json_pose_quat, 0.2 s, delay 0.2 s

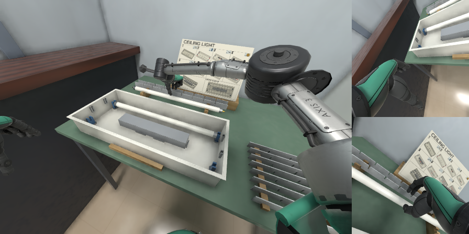R 725 -219 118, 19 -18 -96, 74 -62 27, 35, tips 15 22 124, 24 71 125, 6 72 125, -10 40 66, -21 39 60. L 461 285 141, 0 0 -100, -100 0 0, 96, tips 15 12 123, 21 -106 124, 4 -106 125, -13 -107 122, -28 -104 102. Base. Head -19 31. Camera 164 -29 434, 70 -28 -65, -32 -95 6
{"right": {"position": [0.725, -0.219, 0.118], "rotation": [0.124, 0.900, 0.416, 0.051], "gripper": 0.035, "thumb": [0.015, 0.022, 0.124], "index": [0.024, 0.071, 0.125], "middle": [0.006, 0.072, 0.125], "ring": [-0.010, 0.040, 0.066], "little": [-0.021, 0.039, 0.060]}, "left": {"position": [0.461, 0.285, 0.141], "rotation": [0.000, 0.707, -0.707, 0.000], "gripper": 0.096, "thumb": [0.015, 0.012, 0.123], "index": [0.021, -0.106, 0.124], "middle": [0.004, -0.106, 0.125], "ring": [-0.013, -0.107, 0.122], "little": [-0.028, -0.104, 0.102]}, "base": [0.000, 0.000, 0.000], "head": [-0.332, 0.542]}

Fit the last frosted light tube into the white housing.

{"right": {"position": [0.726, -0.221, 0.107], "rotation": [0.124, 0.900, 0.415, 0.051]}}
